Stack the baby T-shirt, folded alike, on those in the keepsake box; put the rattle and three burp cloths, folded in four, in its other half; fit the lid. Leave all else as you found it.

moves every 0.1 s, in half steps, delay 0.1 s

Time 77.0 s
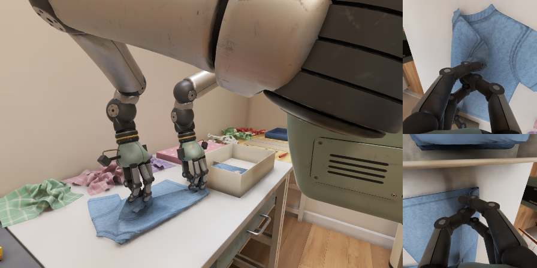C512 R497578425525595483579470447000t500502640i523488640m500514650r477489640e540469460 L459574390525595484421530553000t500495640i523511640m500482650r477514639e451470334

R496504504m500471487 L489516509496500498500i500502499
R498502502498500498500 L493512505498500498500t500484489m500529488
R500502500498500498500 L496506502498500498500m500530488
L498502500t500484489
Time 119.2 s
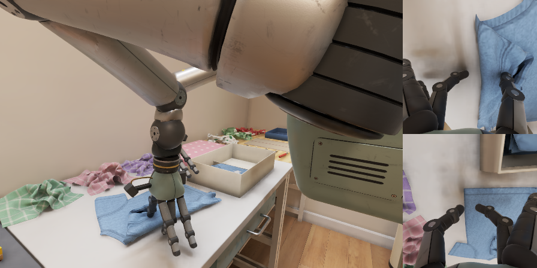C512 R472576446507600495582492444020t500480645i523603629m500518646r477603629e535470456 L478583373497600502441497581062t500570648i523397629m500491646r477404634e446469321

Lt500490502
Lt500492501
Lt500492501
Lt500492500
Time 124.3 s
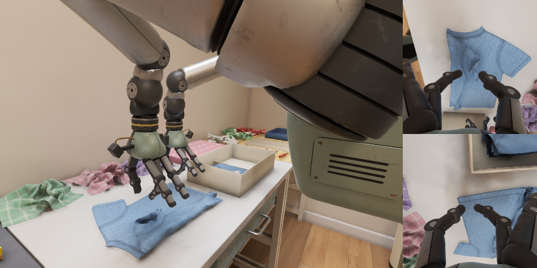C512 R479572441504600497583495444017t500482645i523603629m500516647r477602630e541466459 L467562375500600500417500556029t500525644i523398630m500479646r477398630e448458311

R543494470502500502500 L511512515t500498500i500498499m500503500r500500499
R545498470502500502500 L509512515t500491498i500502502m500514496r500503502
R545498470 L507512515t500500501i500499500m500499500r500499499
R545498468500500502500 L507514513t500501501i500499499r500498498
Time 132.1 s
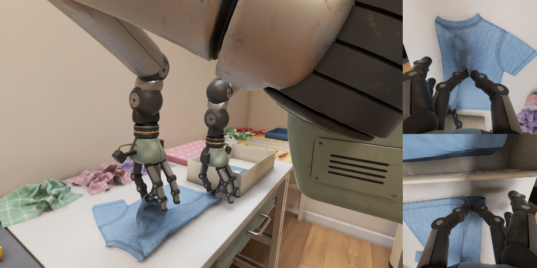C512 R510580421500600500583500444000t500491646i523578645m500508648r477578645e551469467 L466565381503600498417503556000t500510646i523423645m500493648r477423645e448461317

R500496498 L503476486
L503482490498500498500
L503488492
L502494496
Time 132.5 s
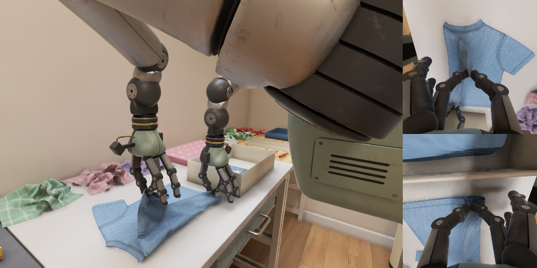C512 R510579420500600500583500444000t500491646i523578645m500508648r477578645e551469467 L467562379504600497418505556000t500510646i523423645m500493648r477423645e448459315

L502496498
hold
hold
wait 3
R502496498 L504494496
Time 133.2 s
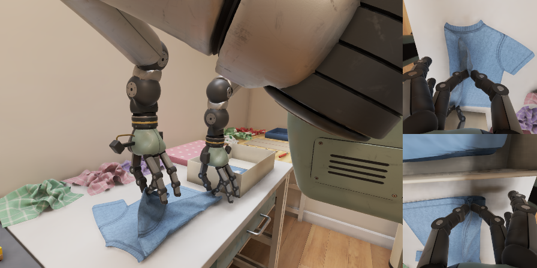C512 R510579420500600500583500444000t500491646i523578645m500508648r477578645e551469467 L467561379504600497418505556000t500510646i523423645m500493648r477423645e448459315

R504494496 L507490493
R504492496 L509484489
R504492496 L513478485
R507492495 L518474482498498498500
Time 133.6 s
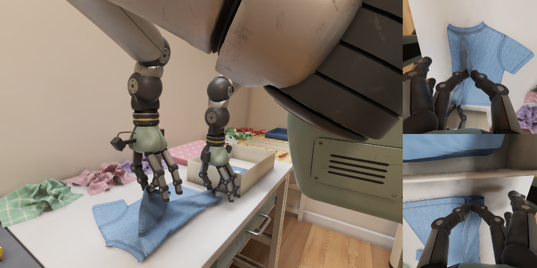C512 R510578420500600500583500444000t500491646i523578645m500508648r477578645e552468467 L468559377504600497418505556000t500510646i523423645m500493648r477423645e449458313

R509490495 L520474480
R509490495 L522476480498500498500e505482486
R509492493 L522480478
R511494493 L522484478500500498500
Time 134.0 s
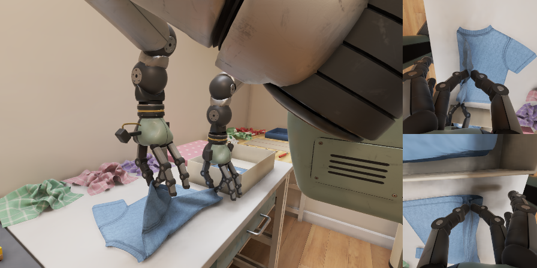C512 R511576419500600500583500444000t500491646i523578645m500508648r477578645e553467467 L472553373506600496417507556000t500510646i523423645m500493648r477423645e449454310

R511496493 L524488478498500498500
R509498493 L524492478498500498500
R511498493 L526496478498500496500
R513498493 L528500479496500496500
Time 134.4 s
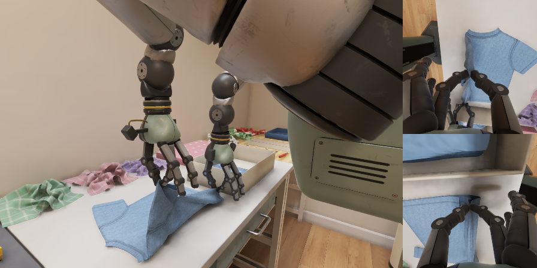C512 R513576418500600500583500444000t500491646i523578645m500508648r477578645e553467467 L478551368507600495417509556000t500510646i523423645m500493648r477423645e450453307

R513498491 L528502479496500496500
R513500491 L528502477
R513500491 L530504477498500496500
R513500491 L530504477496500496500
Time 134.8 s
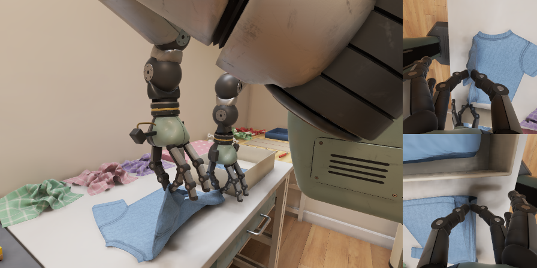C512 R516576416500600500583500444000t500491646i523578645m500508648r477578645e553467467 L484552364510599493418512555000t500510646i523423645m500493648r477423645e449454305

R513500491 L528504479496500496500e500500498
R513500491 L528506479
R513500491 L528506481498500498500
R511502491 L526508480498500496500
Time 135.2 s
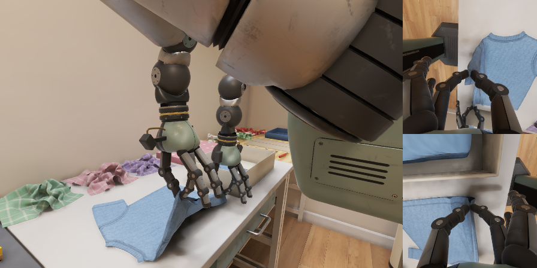C512 R518576414500600500583500444000t500491646i523578645m500508648r477578645e553467467 L490553359512599492418515555000t500510646i523423645m500493648r477423645e449454304

R511504493 L526512480498500496500
R511506493 L524516480498500498500
R511508493e494500497 L526518482498500498500
R511508493 L526520484498500498500
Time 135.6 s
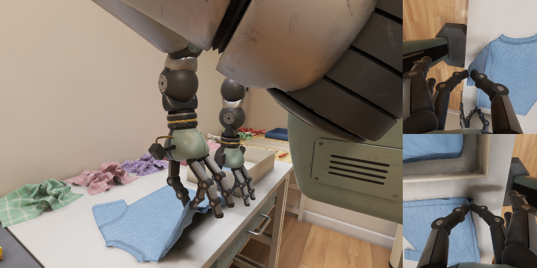C512 R520578413500600500583500444000t500491646i523578645m500508648r477578645e552468467 L495556355515598490418518555000t500509646i523423645m500493648r477423645e448456304

R511508493 L524522482498500498500
R509510495 L520520484498500498500
R507510495 L517518486
R506506497 L513514491
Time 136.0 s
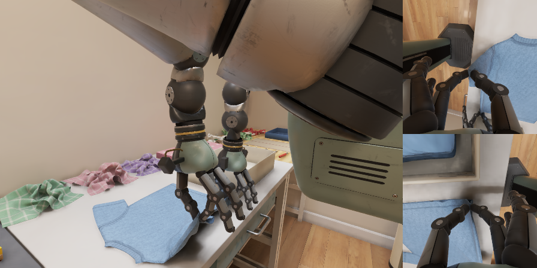C512 R522580412500600500583500444000t500491646i523578645m500508648r477578645e551469467 L500561351516598489419520555000t500509646i523423645m500493648r477423645e447460306

R506504497 L509510495500500498500
L506506497
hold
hold
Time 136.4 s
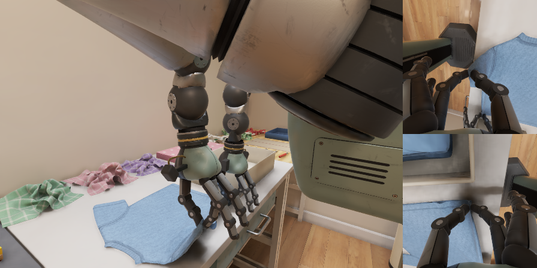C512 R523581411500600500583500444000t500491646i523578645m500508648r477578645e550470467 L501563351517598489419521555000t500509646i523423645m500493648r477423645e446462307

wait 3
R500498500 L498496502
L494494503
R500496500500500498500 L487492507500500502500
R498494502 L483490510e504488498
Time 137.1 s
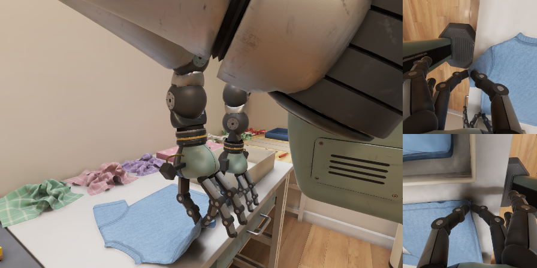C512 R523581412500600500583500444000t500491646i523578645m500508648r477578645e550470467 L500563351517598489419521555000t500509646i523423645m500493648r477423645e446462307

R496494502498500500500 L481490514e502488496
R496496502498500500500 L478490516502500502500
R496494504498500498500 L474490516
R496494504 L474494516
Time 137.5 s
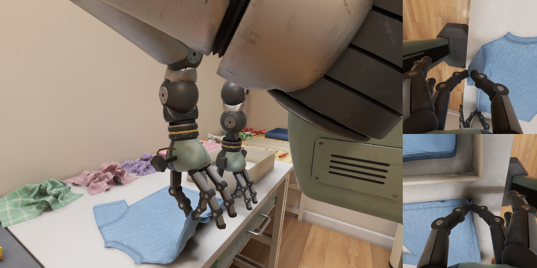C512 R521580412501600499583498444000t500491646i523578645m500508648r477578645e551469467 L494560355516598489419519555000t500509646i523423645m500493648r477423645e447459306

R494494503498500498500 L474496518500500502500
R491492505 L474496518
R491492505498500498500 L474496518502500502500
R491494505 L474498518
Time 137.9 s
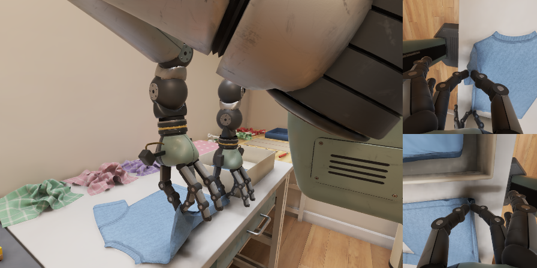C512 R520578413503600498583497444000t500491646i523578645m500508648r477578645e552469468 L489560359515598489419519555000t500509646i523423645m500493648r477423645e447459306

R491494505500500498500 L474498518
R491496505498500496500 L474498516
R491496507 L474502516
R491498507498500498500 L476504518e501498510
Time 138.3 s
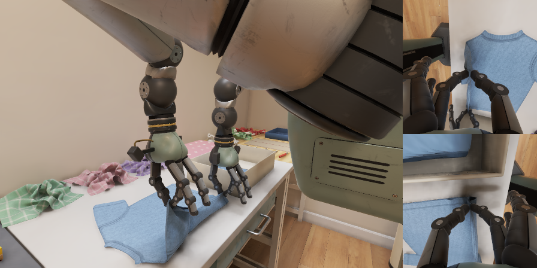C512 R518578415505600496583494444000t500491646i523578645m500508648r477578645e552468468 L483560363515598490418518555000t500509646i523423645m500493648r477423645e447459307

R489498507498500498500 L476506518
R489498505498500498500 L474508516
R489498505498500498500 L474510516
R489498507 L474512516
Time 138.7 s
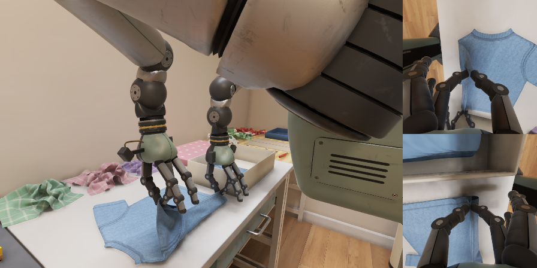C512 R515577417507600495583492444000t500491646i523578645m500508648r477578645e553468468 L477562367515598490418518555000t500509646i523423645m500493648r477423645e447460309

R491498507498500498500 L477514514
R491498507498500496500 L479514514502500502500
R489500507 L478514516
R489500505498500498500 L477514514
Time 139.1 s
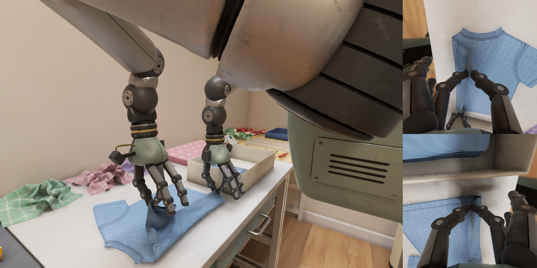C512 R513577418509599494582489444000t500491646i523578645m500508648r477578645e552469468 L471565371514599490418517555000t500509646i523423645m500493648r477423645e446462312

R489502507498500496500 L479516514500500500500
R489504507498500496500 L481520514
R489506507498500498500 L481520512
R489506507498500498500 L481522510
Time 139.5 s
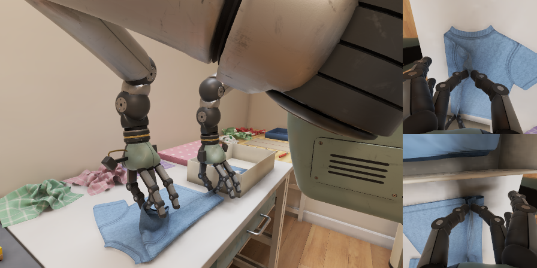C512 R510578420512599492582486445000t500491646i523578645m500508648r477578645e551469467 L466570374514598490418517555000t500509646i523423645m500493648r477423645e446464315

R491504505498500498500 L483524510
R491504505498500498500 L485524509
R494506503498500498500 L487522507
R496506502 L491520505e501508512
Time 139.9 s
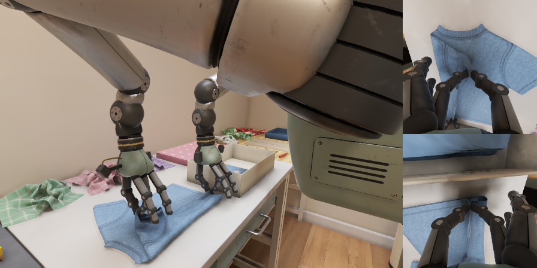C512 R508580422514599491582483445000t500491646i523578645m500508648r477578645e549471467 L462575376514599490418517555000t500509646i523423645m500493648r477423645e446468318

R498504502 L494514501
L496508502
R500500498 L500504500
hold
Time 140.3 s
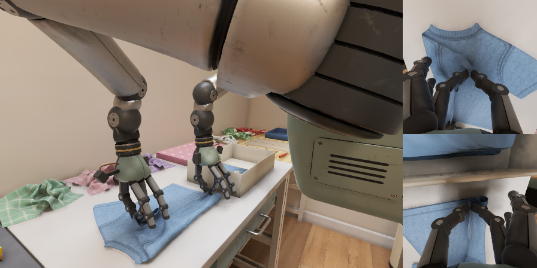C512 R507581422514599490582483445000t500491646i523578645m500508648r477578645e549472466 L461578377514599490418517555000t500509646i523423645m500493648r477423645e446469319

hold
R500498500
hold
hold
R502498498
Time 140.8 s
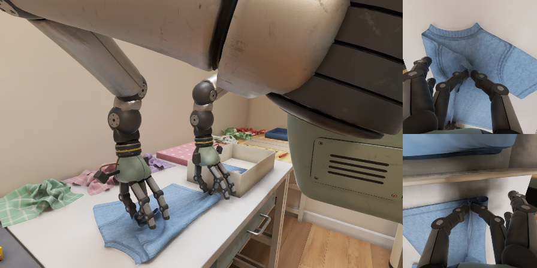C512 R507581422514599490582483445000t500491646i523578645m500508648r477578645e549472466 L461578377514599490418517555000t500509646i523423645m500493648r477423645e446470320

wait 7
L500500500
R502500500 L500502502
R500502500 L498504502
R500502498 L498506502
R502502498e494496495 L498506504
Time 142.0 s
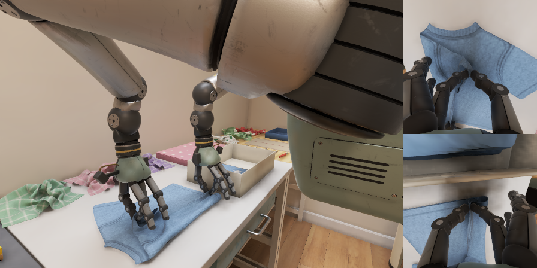C512 R507581422514599490582483445000t500491646i523578645m500508648r477578645e549472466 L460579378514599490418517555000t500509646i523423645m500493648r477423645e446470320

R502502500 L498506504
R500502500 L498504502
L498502502
hold
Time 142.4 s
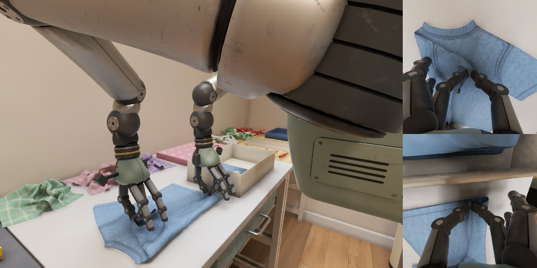C512 R507582422514599490582483445000t500491646i523578645m500508648r477578645e548471466 L459581378514599490418517555000t500509646i523423645m500493648r477423645e446471321

hold
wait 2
Rt500515492i500503498m500476487r500503498 Lt500484492i500497499m500524487r500496499
Rt500504496i500513493m500491494r500513493 Lt500495496i500487493m500509494r500487494
Rt500493498i500514492m500506497r500519488 Lt500507499i500484491m500494498r500481489
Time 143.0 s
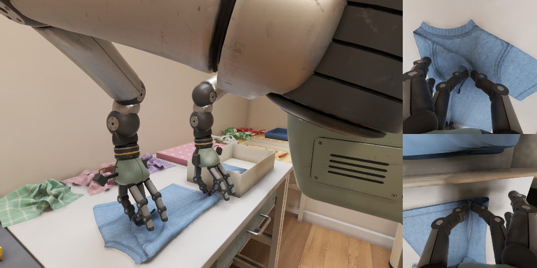C512 R507582422514599490582483445000t500491646i523579644m500508648r477579644e548471466 L459581379514599490418517555000t500510646i523421644m500493648r477420644e446471322

Rt500490499i500518489m500510499r500517489 Lt500510499i500482489m500489498r500483489
Rt500489500i500514489m500512500r500513491 Lt500511500i500485489m500488500r500487490
Rt500493501i500510492m500507501r500508494 Lt500507500m500492500r500492494
Rt500497500 Lt500503500m500497500
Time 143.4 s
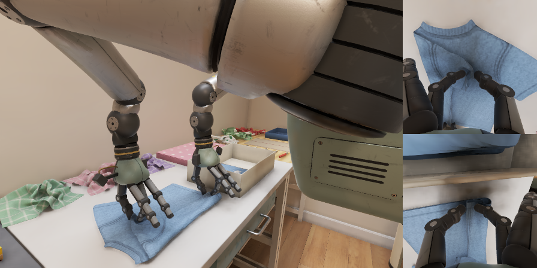C512 R507582422514599490582483445018t500482645i523599632m500517646r477600632e548471466 L459581379514599490418517555018t500518645i523400632m500483646r477401632e446471322

Ri500503497
Ri500503497 Lm500501500
Ri500503497
R500498500i500503498 L500500500
L498500500
R498498500
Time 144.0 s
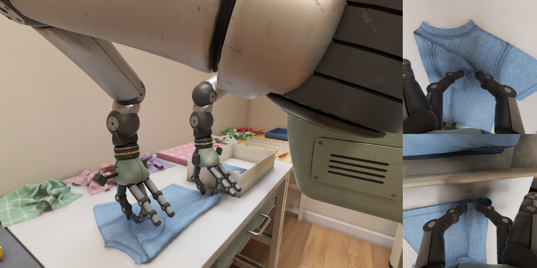C512 R507582422514599490582483445020t500480645i523600631m500518647r477602629e548471466 L459581379514599490418517555021t500520645i523397629m500482646r477397629e446471322

L500498500
Ri500501499 L500498500
R500498500 L500498500
L500498500
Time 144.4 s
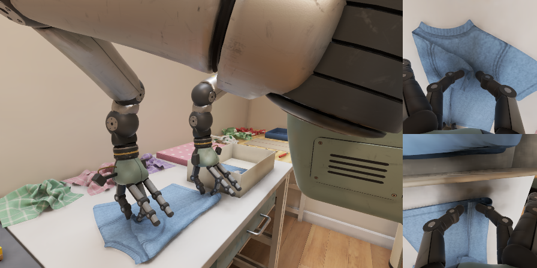C512 R506582423514599490582483445020t500480645i523602630m500518647r477602629e548471466 L458581379514599490418517555020t500520645i523397629m500482646r477397629e446471322

hold
hold
hold
R498490500 L498492500
R496482504 L496482504
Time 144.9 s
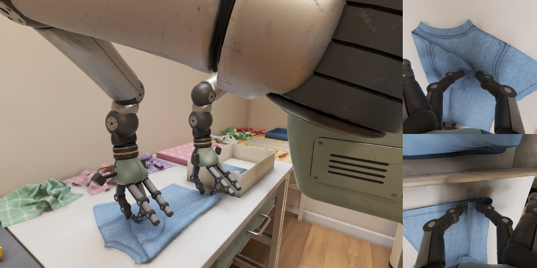C512 R506582423514599490582483445020t500480645i523602629m500518647r477602629e548471466 L458581379514599490418517555020t500520645i523397629m500482646r477397629e446471322

R491474507 L491472507
R487468509 L485466509
R479466512502500500500 L477466514502500500500
R472470517504500502500 L468466517504500502500
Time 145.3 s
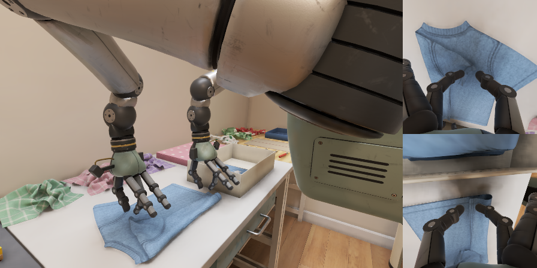C512 R504577424514599490582483445020t500480645i523602629m500518647r477602629e549468465 L456576381514599490418517555020t500520645i523397629m500482646r477397629e447468322

R466474519504500504500 L460468518504500504500
R462476520503500506500 L456472522503500506500
R459480524503500506500 L454476524503500506500
R457486526504500504500 L454482524503500506500
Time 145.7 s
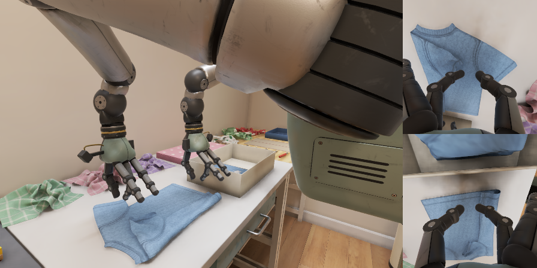C512 R496571429511599493582487444020t500480645i523603629m500518647r477602629e548465464 L447569386511599493418513556020t500520645i523397629m500482646r477397629e448465323

R458492524504500504500 L455490526504500504500
R458498524e476498482 L457496526504500502500
R455504526502500502500 L459504526
R455506526 L461510528
